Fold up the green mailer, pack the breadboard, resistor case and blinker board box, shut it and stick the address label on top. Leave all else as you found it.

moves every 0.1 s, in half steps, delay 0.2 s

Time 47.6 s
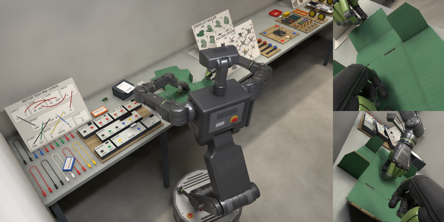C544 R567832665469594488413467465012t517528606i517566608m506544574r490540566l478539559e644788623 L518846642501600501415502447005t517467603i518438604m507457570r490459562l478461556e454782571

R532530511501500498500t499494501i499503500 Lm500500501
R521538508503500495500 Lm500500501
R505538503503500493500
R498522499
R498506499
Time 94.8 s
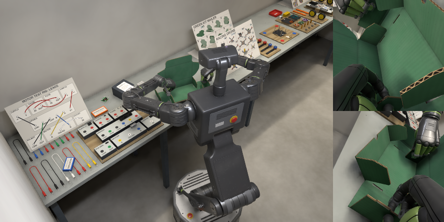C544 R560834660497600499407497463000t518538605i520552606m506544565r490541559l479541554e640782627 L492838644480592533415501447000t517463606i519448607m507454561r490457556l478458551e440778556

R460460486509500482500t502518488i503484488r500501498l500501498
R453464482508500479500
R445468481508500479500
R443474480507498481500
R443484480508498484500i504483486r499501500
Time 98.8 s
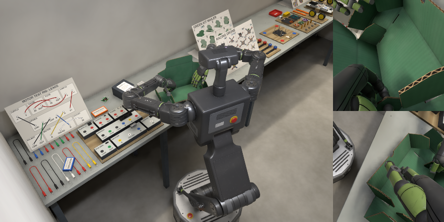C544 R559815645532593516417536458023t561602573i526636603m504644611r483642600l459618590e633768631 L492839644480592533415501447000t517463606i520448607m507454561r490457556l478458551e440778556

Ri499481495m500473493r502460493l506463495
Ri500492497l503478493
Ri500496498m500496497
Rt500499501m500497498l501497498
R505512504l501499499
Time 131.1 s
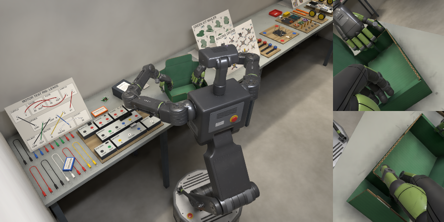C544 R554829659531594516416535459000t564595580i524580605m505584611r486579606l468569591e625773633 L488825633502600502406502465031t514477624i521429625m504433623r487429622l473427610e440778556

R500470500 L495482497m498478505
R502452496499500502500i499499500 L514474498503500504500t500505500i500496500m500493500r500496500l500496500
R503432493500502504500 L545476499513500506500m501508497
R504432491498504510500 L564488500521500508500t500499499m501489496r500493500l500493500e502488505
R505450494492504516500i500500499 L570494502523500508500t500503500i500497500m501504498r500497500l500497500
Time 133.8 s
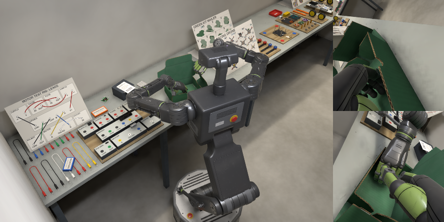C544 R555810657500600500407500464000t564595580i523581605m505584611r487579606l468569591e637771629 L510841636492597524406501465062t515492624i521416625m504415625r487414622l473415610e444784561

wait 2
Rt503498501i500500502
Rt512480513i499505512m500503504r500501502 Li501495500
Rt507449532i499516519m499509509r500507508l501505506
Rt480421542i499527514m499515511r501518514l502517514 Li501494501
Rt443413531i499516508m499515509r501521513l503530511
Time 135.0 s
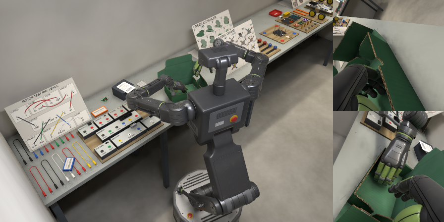C544 R555809657500600500407500464096t521491624i521603625m504604625r488604621l471605602e637771629 L510840636493597524406502465061t515492624i521416626m504415625r487414622l473415610e444784560

R504502502498500504500t496502501i500498501m500498500r500498500l500498501
R511504505497500507500l500498501
R516508508497500512500t500505501i500496501m500495500r500494500l500497502 Li502493499
R516508508496500514500t500504501m500499500
R516508508494500513500t500514503i500492502m500497500r500494500l500498501 Lt502499500i502492499
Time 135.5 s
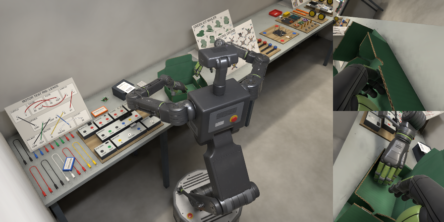C544 R556810658497600499407496464096t515490624i521603625m504604625r488604621l472600605e638772629 L510841636493597524406502465061t515491624i521416626m504415625r487414622l473414610e444784560

R516508508495502511500t500504500i500495500m500495500
R514508507497500512500t500503500m500496500r500494500l500497501
R514508507496500514500t500498498i500499499m500495500l500497501
R516508508494500513500t500501499i500497500m500495500r500494500l500499501
R516508508495500511500t500503500i500496500l500497502 Li501493501
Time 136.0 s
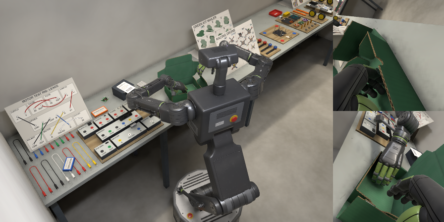C544 R560813660485599495408484465083t515499625i521596626m504598625r488596621l472597606e643776626 L510841636492597524406501465062t515491624i521415625m504415625r487414622l473414610e444784560

R514508507497500512500t500505500i500496500m500495500r500494500l500494503 Lt501500501
R515510505497500512500t500505500i500497500m500495500l500498501
R516508508495500511500i500496500m500495500r500494500l500495502
R516508508494500513500t500504500m500495500l500496501
R514510507494500513500t500504500i500496500m500495500r500495500
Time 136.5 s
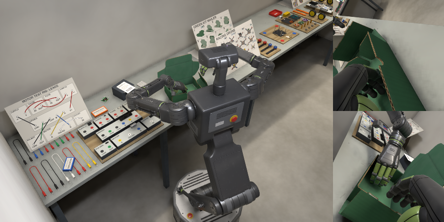C544 R564815661474596490410472466072t515504625i521591626m504591625r488589621l472592608e646779624 L510840636493597524406501465061t515491625i521415626m504415625r487414622l473414610e444784560

R513514506497500512500t500504500i500496500m500495500l500496500 Li501492499
R509522504497500512500t500504500i500496500m500495500r500496500l500496500 Li501491499
R507528503495500511500t500504500i500496500m500495500l500496500e503510495
R504532502495500511500t500504500i500496500m500495500r500497500l500496500 Lt501500500i500496500l500498499
R504534502495500511500t500504500i500496500 Lt501495500i500502501m500501500
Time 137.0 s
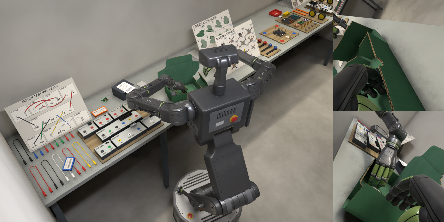C544 R567819663463592486414460467060t515509625i521585626m504583625r488582621l472585609e648783622 L510841636492597524406501465063t515492625i521412625m504415625r487414622l473414610e444783561

R502536501494500513500t500504500i501495500m500496500r500497500l500497500 Lt501490499i500506500m500503500
R502536501496500514500t500504500i501495500 Lt501488499i500507500
R502528501498500510500t500508499m500497499
Rt501518497i499491499m500495499 Lt502491500
R498500499t499500500i500499500m499500500 Lt502496500i500505500m500499500
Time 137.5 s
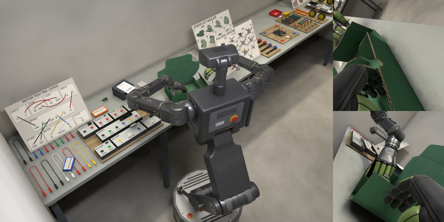C544 R568829663453586482420449469048t515515625i521578626m504577625r488578621l472580609e647789621 L510841636492597524406501465059t513489624i521414625m504418625r487414622l474416611e445784561

Ri500501500m500501501 Lt502499501i500503501m500498500
Lt502501501
Rm500501500 Lt502502501i501502501
Lt502503500i501501500m500499500
R496500498
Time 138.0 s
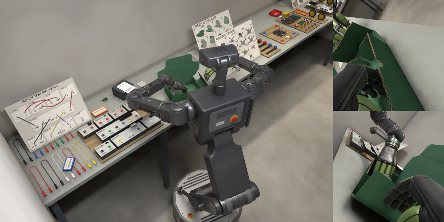C544 R568829663452586482420448469045t514516624i521577625m504577625r488578621l472580609e646790621 L511841636493597524406501465056t513486624i520415625m504416625r487414622l474416611e445784561

Lt502504500
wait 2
R479512492495500511500
R460524486492500521500e476546495
R454524485492502523500e474556490
R459516485492502523500e474552490
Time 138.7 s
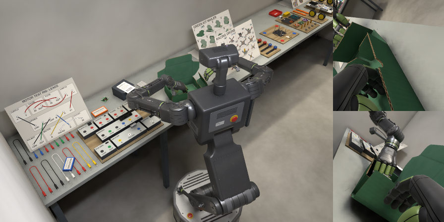C544 R566830663449584481422446470045t514516624i521577625m504577625r488578621l472580609e645791621 L511841636493597524406501465056t513487624i521415625m504416625r487414622l474416610e445784561

R464506487491500518500e474544490
R468498487494500513500e479534492
R471492486m500503502e488524492
R473484487m500504502e494514495
R474478490503498495500e497500501
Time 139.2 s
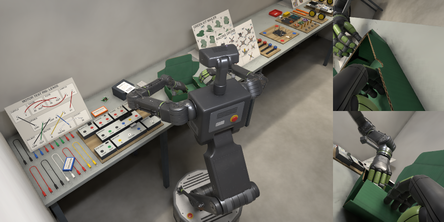C544 R556833659434571475433430475044t514516624i521577625m504575624r488578621l472580609e639804618 L511841636493597524406501465057t513487624i521415625m504416625r487414622l474416610e445784561

R477476492505500489500t501500500
R476478491505500485500
R473480492506500483500m500499500
R469482490507500481500t500502500
R470484488509500482500t500503500
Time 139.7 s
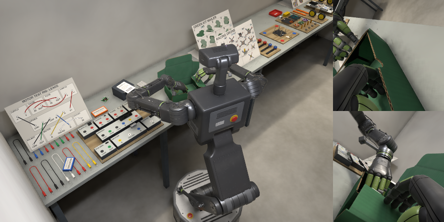C544 R550828657439576477429435473048t515515624i521577625m504579626r488578621l472580609e638803618 L511841636493597524406501465056t513487624i521415625m504416625r487414622l474416610e445784561

R472488489509500482500t500504500
R472492489508500479500
R472496489509500476500t500506500
R472502489511498472500t500506499
R480504491511498468500
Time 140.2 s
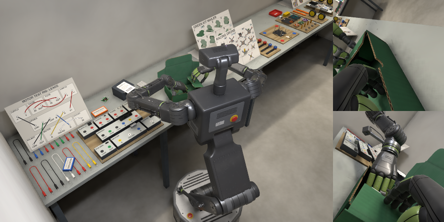C544 R543826654454587483419451469049t515514625i521577625m504578626r488578621l472580609e637798622 L511841636493597524406501465057t513487624i521415625m504416625r487414622l474416610e445784561

R487506494512500466500t500505499
R489510495514500467500
R489510495514500465500t500506500e475466521
R489510495513500464500
R491512496512500466500m500500499
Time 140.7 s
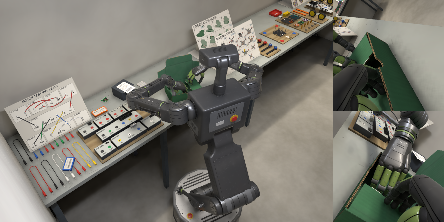C544 R540828653481598493408480465047t515515624i521577625m504578626r488578621l472580609e631791627 L511841636493597524406501465057t513487624i521415625m504416625r487414622l474416610e445784561

R493514497514498467500
R495516496514498465500t500506499
R497516496512500466500
R499518497510500469500t500503500r500496500l500497500
R503518499508500477500t501509499i500496499m500499500r500494500l500494500
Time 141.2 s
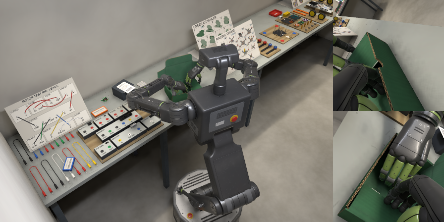C544 R539831653513599506408515465046t515516624i521577625m504577625r488578621l472580609e622784632 L511841636493597524406501465057t513487624i521415625m504416625r487414622l474416610e445784561

R506518501504500486500t501518497i499491499m500497500
R508520502500500496500t502529492i499485497m500493499
R506522501497500501500t503534488i499482496m500491498
R503520499497500505500t503531489
R497518496496500509500t503531489i500485496m500492499r500495500l500495500
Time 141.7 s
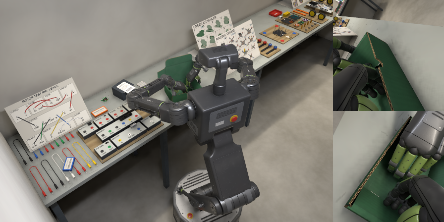C544 R541835653530595512411532467034t515524623i521572625m504574624r488573621l472574609e616782634 L510841636493597524406501465056t513486624i521415625m504416625r487414622l474416610e445784561

R497522496495498511500t503530489i500485496r500494500l500494500
R499524497495498511500t503531488m500494499r500494500l500494500
R499524497t503528490i500489497m500497500
R499522497497500501500t502524492i500492498m500499500
Rt502520494i500495499m500500501
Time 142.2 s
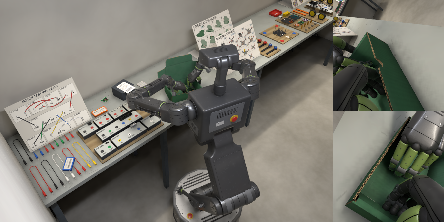C544 R542837654522597509409523466021t515528623i521563623m504565623r488567621l472569609e620785632 L511841636493597524406501465057t513487624i520415625m504416625r487414622l474416610e445784561

R499522497t501516496i500497500m500501501
Rt502517496
R501520498496498503500t503529489i499490497m500497499
R503518499494498508500t504534487i499487496m500495499
R504518500493500514500t504536485i499485495m500493498r500497500l501498500
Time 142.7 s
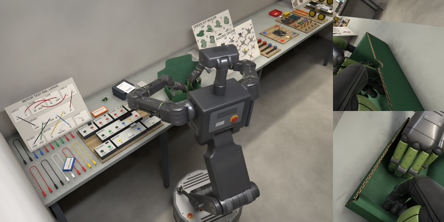C544 R542837654520598509409522466023t515527624i521564624m504566624r488566621l472568609e621785632 L511841636493597524406501465056t513487624i520415625m504416625r487414622l474416610e445784561

R504518500492500516500i500484495
R504518500492500516500r500498500e522512491
R504518500492500516500r500495498
R504518500491500518500
R504518500491500520500
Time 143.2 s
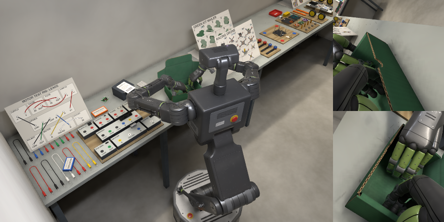C544 R542838654507600504407508465020t515530623i521564624m504566624r488565622l473566609e626788630 L511841636493597524406501465056t513487624i520415625m504416625r487414622l474416610e445784561

R503516499490500522500
R504516497490500522500t503530488
R503516499490500522500
R503516499490500522500i498482493m501492497
R501514498490500522500
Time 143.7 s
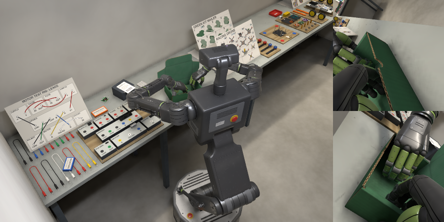C544 R543838654488599497407488465018t515533622i522565625m504566624r487565621l473566609e631792627 L511841636493597524406501465057t513487624i520415625m504416625r487414622l474416610e445784561

R501514498490500522500
R501512498491500520500t504526489i500480492r501493498l500497499
R501512498491500518500
R499512497493500514500
R497512496497500507500
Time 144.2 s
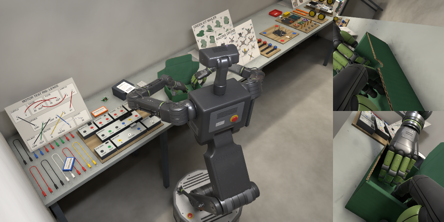C544 R544838655470595489411468466015t515535621i520565625m504566625r487566622l473566610e634797624 L511841636493597524406501465057t513487624i520415625m504416625r487414622l474416610e445784561

R494510495502500490500t503522491i499483493r500494498
R490510493508500475500
R488512492511500468500e489468519
R488512492512500466500e483468521
R490514493513500464500t503523491i499486495
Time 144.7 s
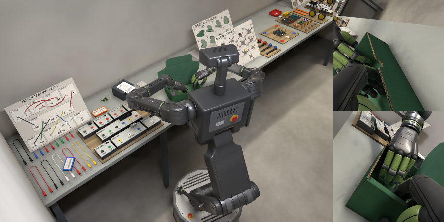C544 R544838655474596490410472465010t515537620i521562624m505563623r487563621l473565609e634796624 L511841636493597524406501465057t513487624i520415625m504416625r487414622l474416610e445784560

R492516494512500466500
R494516495506500478500t503525490m500498500r501498500
Rt504527488i500488496
R499516497499500497500
hold
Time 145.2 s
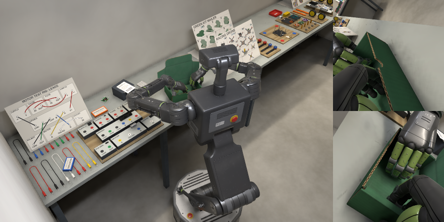C544 R543838655500600501407501464011t515534622i520559623m505560622r488560620l473563609e629789629 L510841636493597524406501465056t513486624i520415625m504416625r487414622l474416610e445784561

R497516496500500496500
R494516495503500488500
R488514492506498478500
R486514491508498475500
R488514492506500478500i499490497l500501500
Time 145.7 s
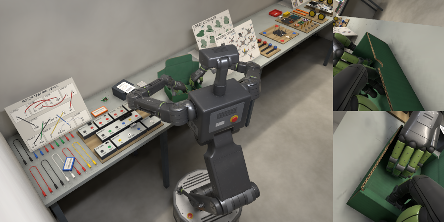C544 R543838655506600504407507465011t516534622i521559623m505561623r488560620l473563609e628788630 L511841636492597524406501465057t513487624i520415625m504416625r487414622l474416610e445784561

R494514495501500494500
R497512496495498511500t503530486
R500512496491498520500i500492497r499501501l500499500
R502512496490500522500
R501514498490500522500
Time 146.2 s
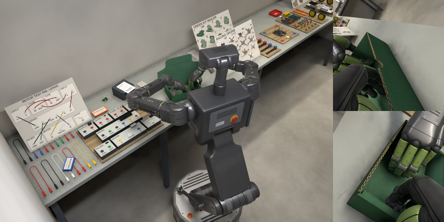C544 R543838654511599505407512465011t515533623i521558622m505560623r488560620l473564609e624786631 L511841636493597524406501465057t513487624i520415625m504416625r487414622l474416610e445784561

R499514497490498522500
R499512497490498522500
R497512496490500522500t503527488i499488496l500501500
R498512495492500523500t503526489
R500512496492500523500m500497498
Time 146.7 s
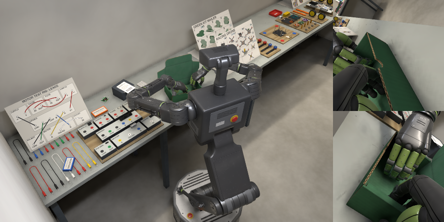C544 R544838655491600497407490465010t515536621i521560623m505562623r487562622l473563609e630791628 L511841636493597524406501465057t513487624i520416625m504416625r487414622l474416610e445784561

R497510496490500522500t504524489
R495510496490498522500t504523490i500486495m500496498r501497499l500499500e506520487
R495510496492498523500e506520487
R497508496493500519500t503521491
R498508495494500513500l500498500
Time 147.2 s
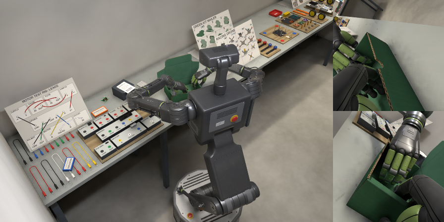C544 R544839655472595490411470466007t515539620i521560624m504562623r487562622l473565609e634796624 L510841636493597524406501465057t513488624i520417625m504416625r487414622l474416610e444784560

Rt503519492
R496506494502500490500
R493506492508500475500t503518492
R491508491511500468500m500498499r500501500l500496499
R491508491512500466500
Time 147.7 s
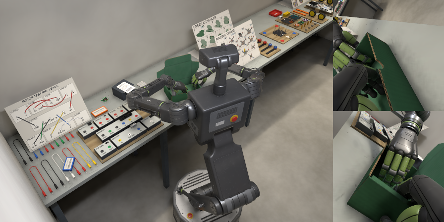C544 R544839655471595489411469466004t516541620i522559624m504561623r488561621l473565609e635797624 L510841636493597524406502465058t513489624i520418625m504416625r487414622l474416610e444784560

R491508491512500466500t503520492i498485494m500495499r500495498
R491510491511500468500t503521492i498483494m500494499r500496499
R493510492508500479500t503522491l500500501
R495512496502498490500t504524489
Rt504526488r500498499
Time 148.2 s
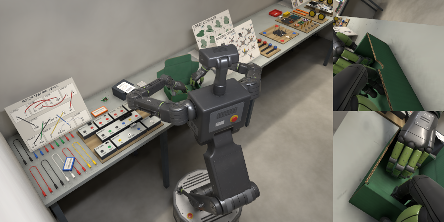C544 R544839655499600501406500465004t515539621i520557623m504559623r488559621l473561608e629790628 L510841636493597524406502465058t513489624i520418625m504416625r487414622l474416610e445784560

Rl500499500
Rl500498500
R498514495502500492500
R497516496504500486500t504523490i500488495m500497499r500499500
R499516497501500494500t503517494i500491497m500499500r500500501l500499500e496496503
R501514498496500505500t502511496i500494498
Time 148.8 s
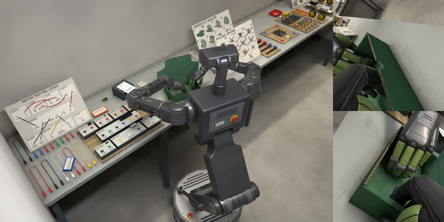C544 R543839655503600502407504465004t515539622i520557624m504558623r488559620l473560609e628789629 L510841636493597524406502465058t513489624i520418625m504416625r487414622l474416610e445784560

R502512496494500508500t500504499i500498500m500499500r500500499
R502508496496500509500t500500499i499501500m500501500r500501499l500502500
R501492498t500498500i499503500m500503500r500503499l500504500
R501472498t500501500i499500500m500501500r500501500l500501500
R499448497t500499500i500502500m500502500r500502500l500502500
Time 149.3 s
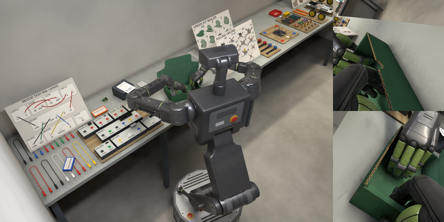C544 R543839654501600501406501465006t515537623i521558624m504558623r488559620l473560609e629789629 L510841636493597524406502465058t513489624i520418625m504416625r487414622l474416610e445784560

R502432501t500493500i500506500m500506500r500507501l500508500
R513432506t500489501i501509501m500508502r500509501l500509500
R523446508t500489501i501508501m500508502r500508501l499509500
R523476507i501505501
R519502507t500497501i500503501r500502500
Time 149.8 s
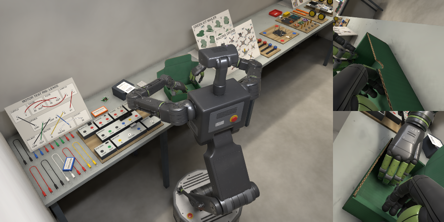C544 R544826655500600501406500465019t515530623i520564624m504565623r488566621l473568609e630784630 L510841636493597524406502465058t513489624i520417625m504416625r487414622l474416610e445784560

R512520503m500501500l500501500
R504524502i500501500m500501500
R501528498i500501500e501504498
R501534498i500502500
R503534499i500503501m500501501
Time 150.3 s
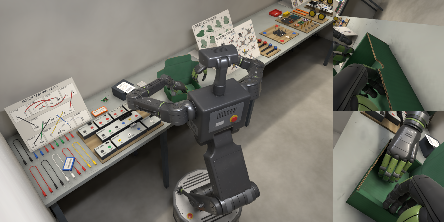C544 R548824656499600500406499465031t514523624i521569625m504570625r488570621l473573609e633784629 L510841636493597524406502465058t513489624i520417625m504416625r487414622l474416610e445784560

R504532500500498496500
Ri500505502m500503502
Ri500506502m500504502
hold
Ri500507503m500505503
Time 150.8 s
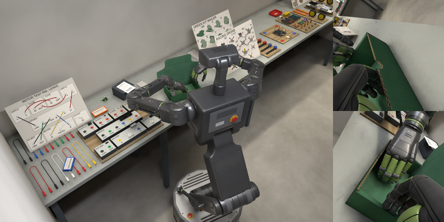C544 R548825656497600500407497464029t514523624i521567624m504568624r488571621l473573609e633783629 L510841636493597524406502465057t512488624i520417625m504416625r487414622l474416610e445784561

R504530500t501498500i500510503m500507503r500502500l500502500
R506520501i500511503m500508503
R508510502t500496500i500514502m500511502r500505500l500504500
R506494501t500497500i500513501m500510501
R506478501500500496500t500496500i500513500m500509501r500504500l500504500
R524460500498504499500t500494500i500503499m500507500r500505500l500506500
R544456496495510502500t500494500i500499499m500502499r500505500l500506500
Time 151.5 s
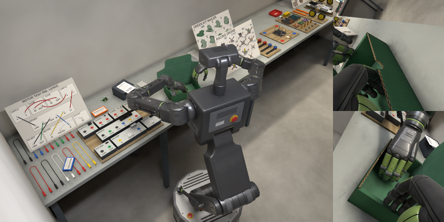C544 R550824656499600500407499464043t515520624i521579627m504577626r488575621l473577609e634783629 L510841636493597524406502465058t512489624i520418625m504416625r487414622l474416610e445784560

R543470498489518504500i500497499m500499499
R528484502486524507500t500497500i500499500r500503500l500502500
R515494505482528509500
R509498504482530509500t500498500i500501500m500501500r500502500l500502500
R509500504482530509500l500501500
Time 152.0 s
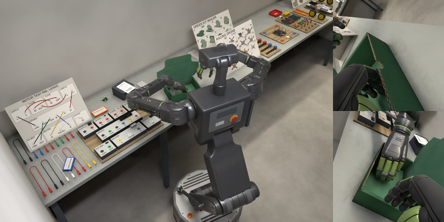C544 R558816656496600493403494476053t515513624i521581625m504582626r488581621l473583609e642780626 L510841636493597524406502465058t513489624i520418625m504416625r487414622l474416610e445784560

R509500504482530509500t500498500i500502500m500502500r500502500l500502500
R512500503481530508500e528498482
R512500503482530509500t500498500i500502500m500502500r500502500l500502500e529498481
R510500502482530509500l500501500e530498479
R510500502481530511500t500498500i500502500m500502500r500502500l500501500
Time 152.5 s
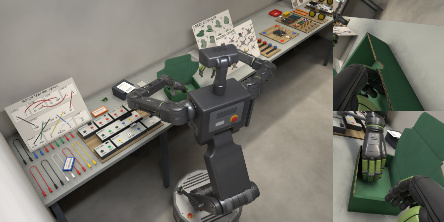C544 R560816657483596479402484506057t515511624i521583626m504583626r487583621l473586609e649781621 L510841636493597524406502465058t513489624i520418625m504416625r487414622l474416610e445784560

R510500502482530509500
R512500503482530509500t500498500i500502500m500502500r500502500l500501500
R510500502482530509500l500501500
R510500502481530508500t500498500i500502500m500502500r500502500l500502500
R510500502481530508500
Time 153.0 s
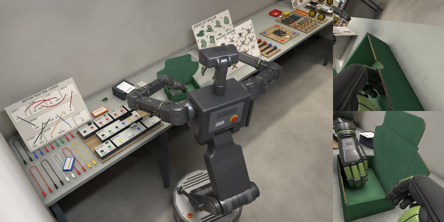C544 R563816658466589470410478537061t515509624i521585626m504585626r487586621l473588609e657781616 L510841636493597524406502465058t513489624i520418625m504416625r487414622l474416610e445784560

R510500502482530509500t500498500i500502500m500502500r500502500l500502500
R511500501482530509500
R511500501482530509500t500497500i500502500m500502500r500502500
R510502502482530509500
R506502505482530509500l499503499
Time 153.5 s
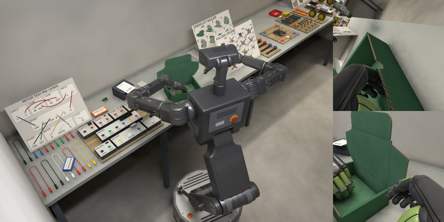C544 R566816659450580467426480565066t515507625i521588626m504588626r487588621l473589609e663779609 L510841636493597524406502465058t513489624i520418625m504416625r487414622l474416610e445784560

R495504520486532507500r500501500
R479508534491532505500
R459510549495530502500
R442512552497528501500
R424510535500522500500
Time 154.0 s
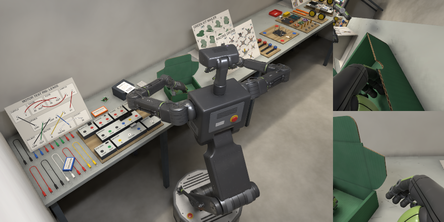C544 R565817663435571474450485585069t515504625i521589626m504589626r487590621l473590609e666778607 L510841636493597524406502465058t513489624i520418625m504416625r487414622l474416610e444784560

R419508508500514500500e453504542
R446502497
hold
R500500500
hold
